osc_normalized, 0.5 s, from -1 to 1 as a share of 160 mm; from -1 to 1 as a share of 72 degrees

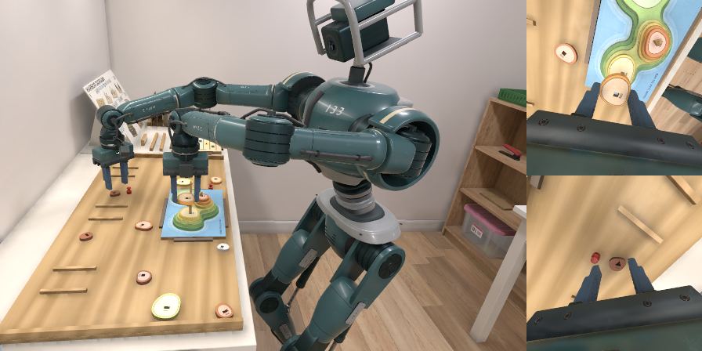R 612 -322 55, -1 1 -100, 84 55 0, 45. L 448 -79 112, 0 0 -100, -98 18 0, 45. Base. Camera 618 745 574, -39 -82 -42, -92 39 9

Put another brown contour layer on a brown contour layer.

[0.039, -0.028, -0.089, 0.002, 0.001, 0.033, 0.18, -0.058, -0.081, -0.024, 0.000, 0.001, 0.002, 0.40, 0.000, 0.000, 0.000]
